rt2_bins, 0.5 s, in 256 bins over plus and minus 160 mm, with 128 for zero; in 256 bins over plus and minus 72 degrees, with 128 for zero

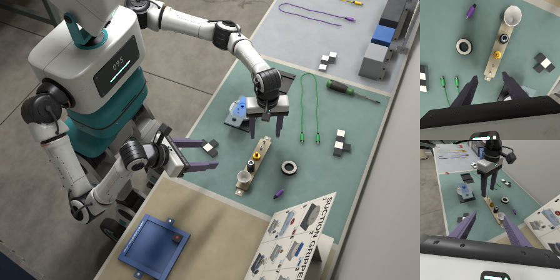R 487 -76 177, 37 68 -63, 88 -48 0, 80. L 582 145 73, 0 0 -100, -86 -51 0, 72. Base. Camera 906 -639 1243, -33 47 -82, 86 50 -6

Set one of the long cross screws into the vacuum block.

0 128 128 128 128 128 128 96 129 128 125 128 128 128 112 128 128 128
